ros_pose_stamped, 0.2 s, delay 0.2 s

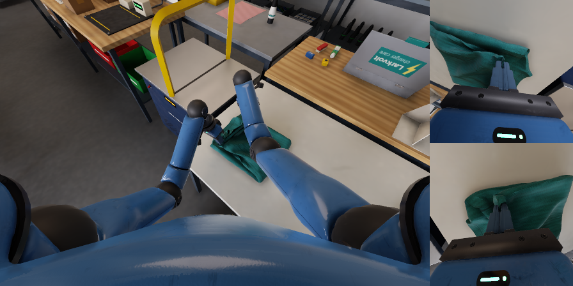R 643 -185 75, -8 -33 -94, -66 -69 30, 4. L 494 -22 76, -2 -38 -92, 66 69 -30, 4. Base. Head 0 60. Camera 97 0 736, 50 0 -87, 0 -100 0
right_pose: {position: {x: 0.6435, y: -0.1853, z: 0.0749}, orientation: {x: 0.919, y: -0.353, z: 0.023, w: 0.171}}
right_gripper: {position: 0.0045}
left_pose: {position: {x: 0.4935, y: -0.0218, z: 0.0764}, orientation: {x: 0.349, y: 0.917, z: -0.186, w: 0.060}}
left_gripper: {position: 0.0037}
base: {forward: 0.0000, left: 0.0000, turn_left: 0.000}
head: {pan: 0.002, tilt: 1.046}

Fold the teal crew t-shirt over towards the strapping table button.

right_pose: {position: {x: 0.6490, y: -0.1816, z: 0.0550}, orientation: {x: 0.908, y: -0.343, z: -0.005, w: 0.240}}
right_gripper: {position: 0.0000}
left_pose: {position: {x: 0.4971, y: -0.0208, z: 0.0552}, orientation: {x: 0.338, y: 0.908, z: -0.246, w: 0.014}}
left_gripper: {position: 0.0009}
base: {forward: -0.0001, left: -0.0001, turn_left: 0.000}
